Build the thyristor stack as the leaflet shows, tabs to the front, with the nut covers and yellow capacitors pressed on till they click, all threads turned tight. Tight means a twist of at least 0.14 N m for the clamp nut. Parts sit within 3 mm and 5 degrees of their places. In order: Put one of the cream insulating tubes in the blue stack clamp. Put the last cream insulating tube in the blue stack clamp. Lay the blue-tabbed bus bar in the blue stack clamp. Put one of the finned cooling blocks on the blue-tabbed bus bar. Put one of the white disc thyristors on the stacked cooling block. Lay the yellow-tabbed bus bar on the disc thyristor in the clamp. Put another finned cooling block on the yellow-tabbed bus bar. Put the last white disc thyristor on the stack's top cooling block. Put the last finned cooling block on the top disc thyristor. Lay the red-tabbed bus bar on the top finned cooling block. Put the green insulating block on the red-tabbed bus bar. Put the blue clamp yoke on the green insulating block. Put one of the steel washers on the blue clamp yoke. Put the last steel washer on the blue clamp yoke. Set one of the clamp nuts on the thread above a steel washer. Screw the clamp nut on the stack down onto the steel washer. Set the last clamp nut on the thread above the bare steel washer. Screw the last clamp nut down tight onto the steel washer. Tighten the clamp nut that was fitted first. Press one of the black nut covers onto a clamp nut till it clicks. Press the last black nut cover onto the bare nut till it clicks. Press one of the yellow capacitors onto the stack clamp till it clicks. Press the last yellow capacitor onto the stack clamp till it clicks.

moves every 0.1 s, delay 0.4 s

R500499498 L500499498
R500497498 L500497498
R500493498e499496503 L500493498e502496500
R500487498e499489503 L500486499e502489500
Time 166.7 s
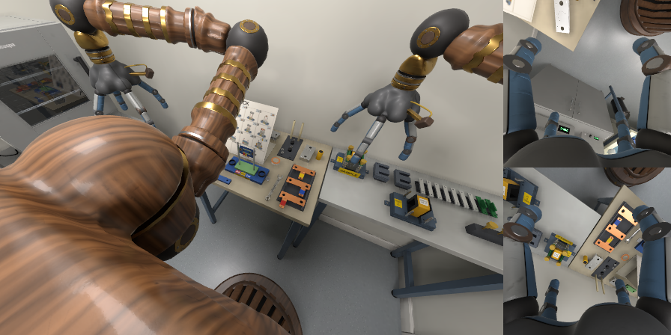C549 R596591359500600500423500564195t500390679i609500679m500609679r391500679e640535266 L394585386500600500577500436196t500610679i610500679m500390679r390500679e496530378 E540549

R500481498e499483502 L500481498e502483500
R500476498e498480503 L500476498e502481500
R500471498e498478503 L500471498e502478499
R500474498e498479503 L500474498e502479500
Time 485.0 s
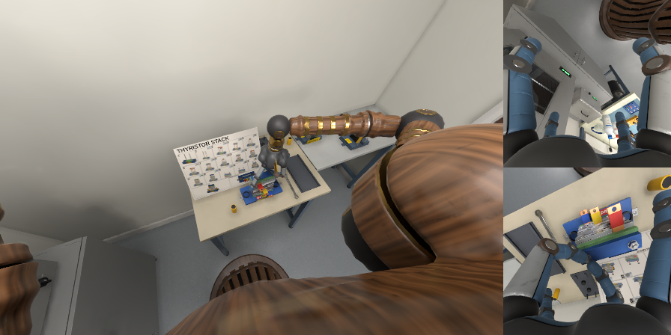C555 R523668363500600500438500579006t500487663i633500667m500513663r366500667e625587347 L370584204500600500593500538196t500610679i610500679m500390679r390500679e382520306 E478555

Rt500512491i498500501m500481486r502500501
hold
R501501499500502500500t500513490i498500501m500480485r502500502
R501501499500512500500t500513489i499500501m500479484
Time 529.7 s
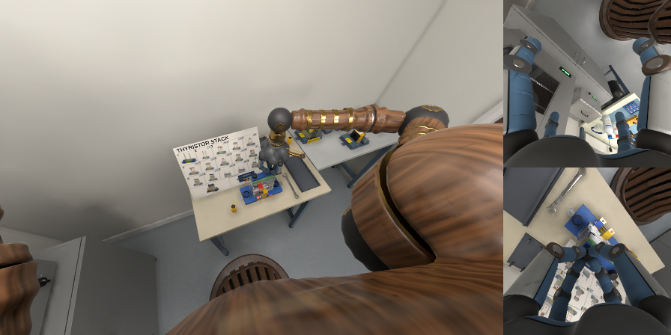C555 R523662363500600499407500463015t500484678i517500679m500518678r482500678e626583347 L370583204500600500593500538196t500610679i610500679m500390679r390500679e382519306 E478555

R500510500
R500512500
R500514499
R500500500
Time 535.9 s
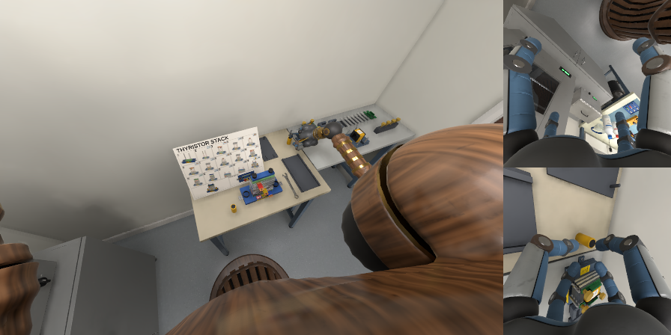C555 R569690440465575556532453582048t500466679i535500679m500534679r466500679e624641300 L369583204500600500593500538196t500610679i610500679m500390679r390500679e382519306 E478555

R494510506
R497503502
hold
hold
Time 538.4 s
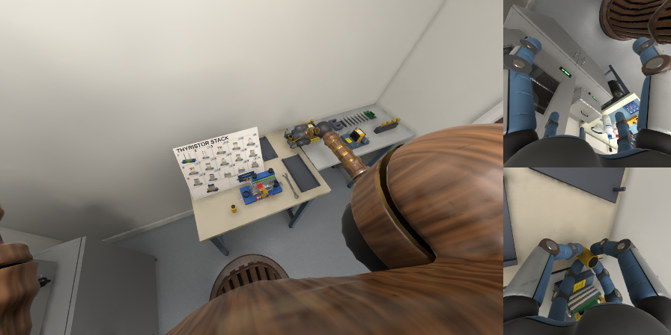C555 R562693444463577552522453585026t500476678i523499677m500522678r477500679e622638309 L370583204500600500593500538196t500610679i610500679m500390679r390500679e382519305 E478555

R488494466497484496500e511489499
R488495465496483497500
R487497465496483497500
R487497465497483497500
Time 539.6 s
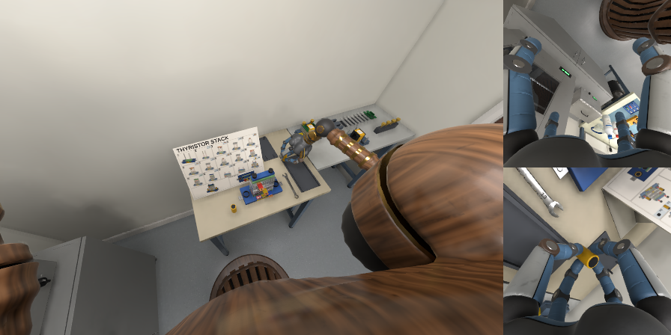C555 R546688400453588512452464580026t500476678i523499678m500522678r477500679e636626304 L370583204500600500593500538196t500610679i610500679m500390679r390500679e382519306 E478555

R487502466498483503500
R487503466498483504500
R487504466498484504500
R487507470498485504500
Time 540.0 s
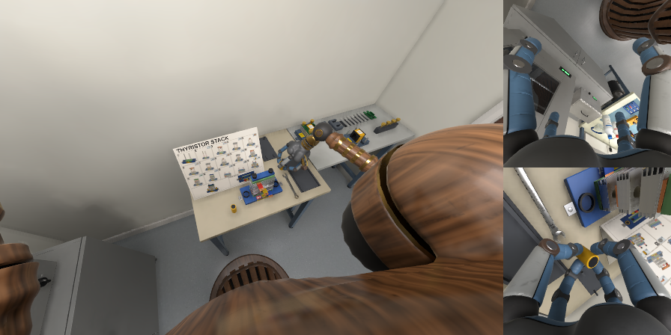C555 R541689385451587498434464566026t500476678i523499678m500522678r477500679e637625302 L370583204500600500593500538196t500610679i610500679m500390679r390500679e382520306 E478555

R489508476499487503500e498502504
R494506485499492502500t500512494i489503494m501483491r516497491
hold
hold
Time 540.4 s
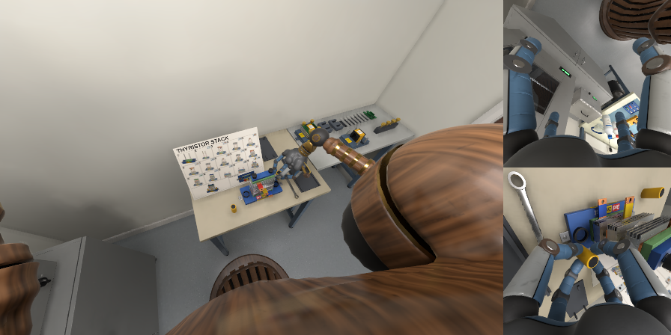C555 R536691371448584484422461550026t500476678i523499678m500522678r477500679e637627301 L369583204500600500593500538196t500610679i610500679m500390679r390500679e382520306 E478555

hold
R499500500
R498502500500500501500
R498503500
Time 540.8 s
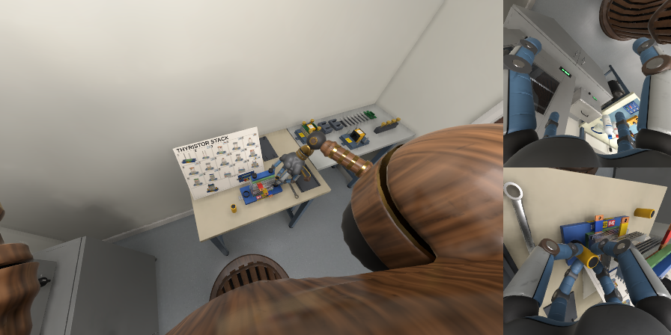C555 R534692367448583479420460544026t500476678i523499677m500522678r477500679e637626301 L369583204500600500593500538196t500610679i610500679m500390679r390500679e382519306 E478555

R499504500
R500504499
R500504498
R500504499t500513494i490503496m502483492
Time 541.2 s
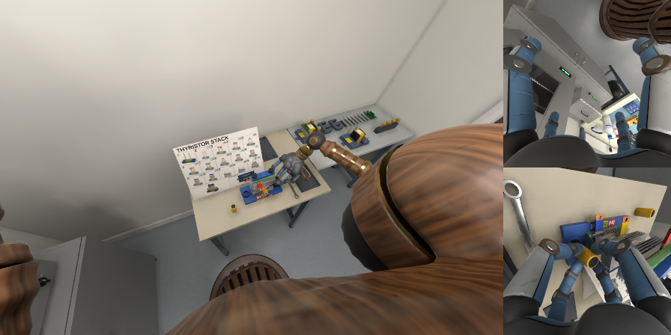C555 R534693368447582479420460544026t500476678i523499677m500522678r477500679e636627301 L370583204500600500593500538196t500610679i610500679m500390679r390500679e382519306 E478555

R500505499
hold
R500501499
R499500499500500500500
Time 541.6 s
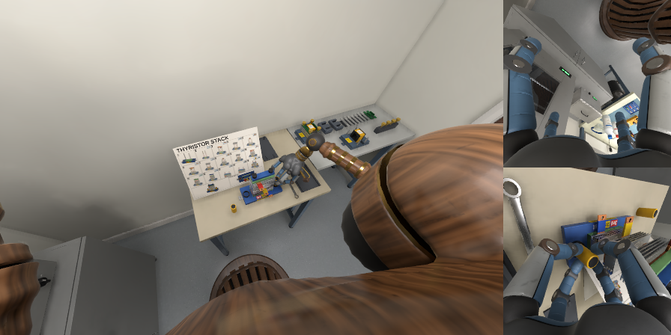C555 R534695368447582479420460544026t500476678i523499678m500522678r477500679e636628301 L370583204500600500593500538196t500610679i610500679m500390679r390500679e382519306 E478555

hold
R500499499
hold
hold
Rt500513493m501482490r515496492
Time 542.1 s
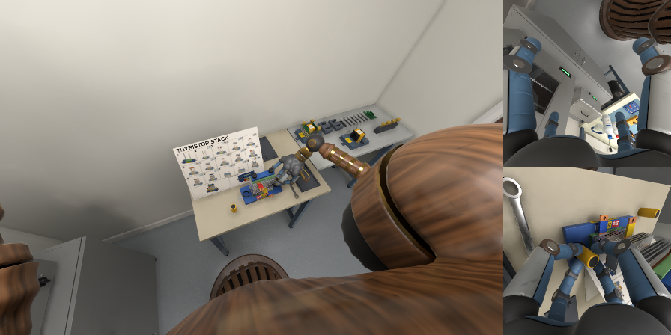C555 R534696368447582479420460545026t500476679i524499678m501522679r478500678e635629301 L369583204500600500593500538196t500610679i610500679m500390679r390500679e382519306 E478555

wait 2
Rt500520488i478503488m501472483r525497485
Rt500530481i465502477m501460471r538497473
R499501499t500531479i463502475m501457468r541497470
R499503499t500531479m501458468
R499505499
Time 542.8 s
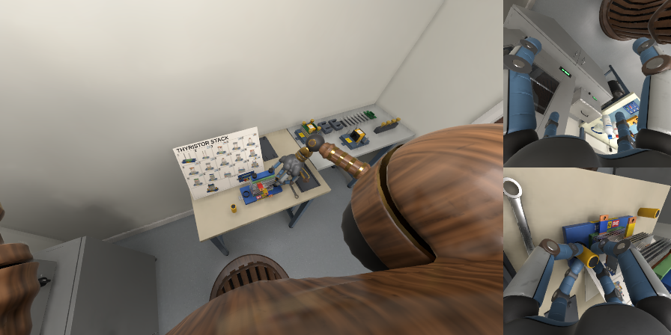C555 R534696368447582479420460544025t500477678i523499678m501522678r478500678e635628301 L369583204500600500593500538196t500610679i610500679m500390679r390500679e382519306 E478555

R499507499
R499509499
R499510498t500529481i462501471m499458468r541499469
R499512498
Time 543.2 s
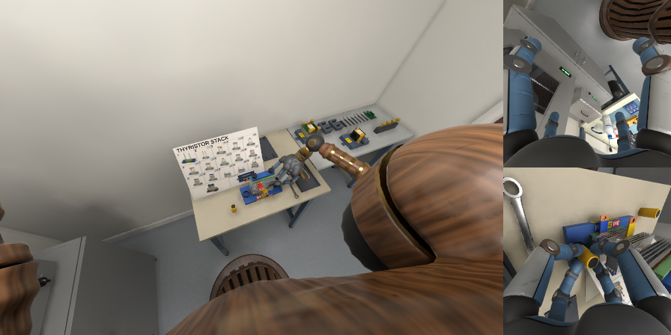C555 R534697368447582479420460544024t500478678i522499677m500521678r478501678e635629301 L369583204500600500593500538196t500610679i610500679m500390679r390500679e382519306 E478555

R498514498
R500500500500500500500
R499499500
hold
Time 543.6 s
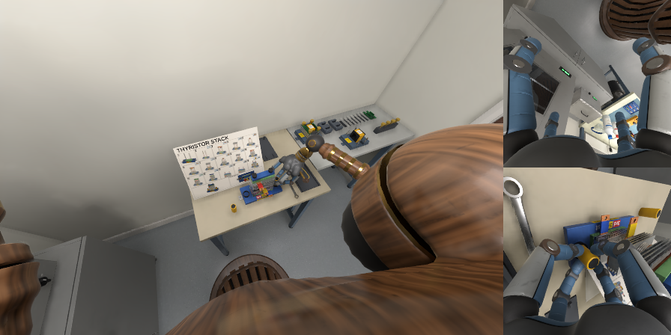C555 R534697369447582479420459544023t500479677i522500676m501522678r479502678e635629301 L369583205500600500593500538196t500610679i610500679m500390679r390500679e382520307 E478555

hold
hold
hold
R499500499i462501472m499458469
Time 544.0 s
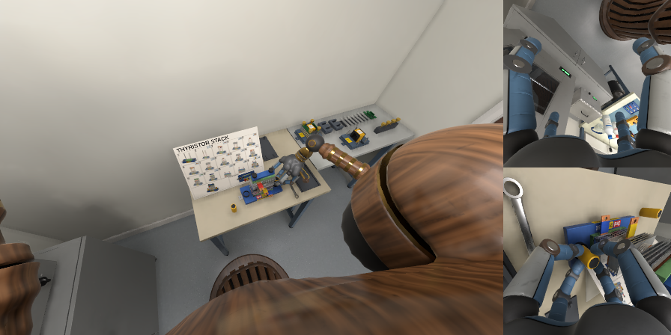C555 R534697368447582479420460544023t500479677i522499677m501522678r479502678e635629301 L369583204500600500593500538196t500610679i610500679m500390679r390500679e382520306 E478555

R498499499
R498497499499500501500
hold
R499497499
hold
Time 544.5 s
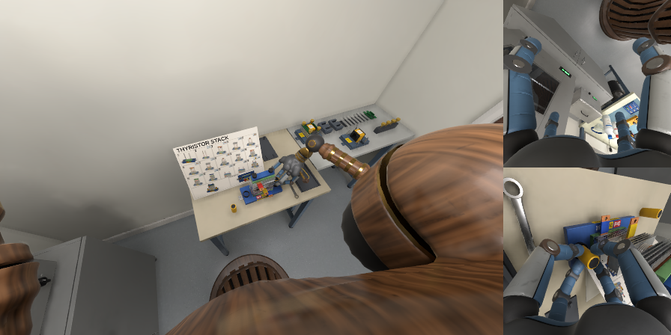C555 R534697368447583480420460544023t500479677i522499677m501522678r478502678e635629301 L369583204500600500593500538196t500610679i610500679m500390679r390500679e382519306 E478555

hold
R499499499500500500500
hold
hold
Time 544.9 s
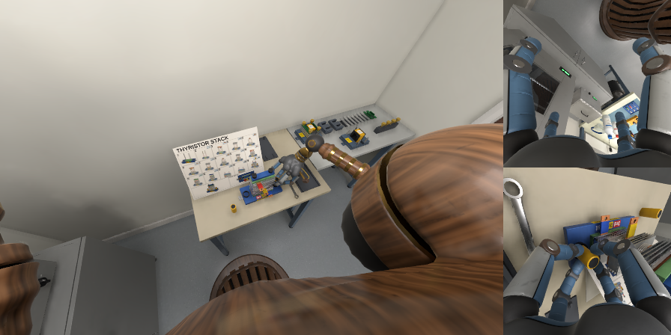C555 R534697367447583479420460544024t500478677i522499677m501522678r478502678e635629300 L369583204500600500593500538196t500610679i610500679m500390679r390500679e382519306 E478555

hold
R500499499500500500500
hold
hold
hold
